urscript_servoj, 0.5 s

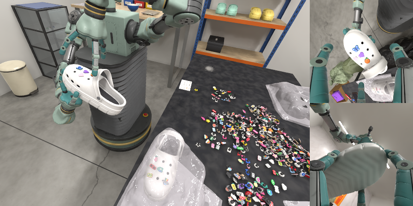R joints 43 -3 -56 56 -24 97 81, 465 127 232, -17 48 86, 87 -33 35, 117, tips 0 -65 148, 58 33 148, -59 34 148. L joints -47 133 74 109 151 -94 82, 446 182 335, 16 -27 -95, -98 6 -18, 142, tips 0 82 147, 71 -41 147, -71 -41 147. Torso joints 168. Camera 847 579 583, -73 -24 -64, -36 93 7
servoj([0.7452, -0.0501, -0.9828, 0.9749, -0.4172, 1.6952, 1.4082]) # right
rq_move(46) # right
set_thumb([0.000, -0.065, 0.148]) # right
set_index([0.058, 0.033, 0.148]) # right
set_middle([-0.059, 0.034, 0.148]) # right
servoj([-0.8138, 2.3140, 1.2930, 1.8945, 2.6268, -1.6401, 1.4368]) # left
rq_move(0) # left
set_thumb([0.000, 0.082, 0.147]) # left
set_index([0.071, -0.041, 0.147]) # left
set_middle([-0.071, -0.041, 0.147]) # left
set_torso([0.168])

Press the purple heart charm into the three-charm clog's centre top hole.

servoj([0.7448, -0.0517, -0.9817, 0.9746, -0.4166, 1.6974, 1.4065]) # right
rq_move(72) # right
set_thumb([0.000, -0.032, 0.146]) # right
set_index([0.016, 0.009, 0.144]) # right
set_middle([-0.016, 0.009, 0.143]) # right
servoj([-0.8640, 2.0640, 1.2538, 1.8440, 2.7247, -1.6395, 1.4258]) # left
rq_move(20) # left
set_thumb([0.000, 0.074, 0.146]) # left
set_index([0.064, -0.037, 0.147]) # left
set_middle([-0.064, -0.037, 0.146]) # left
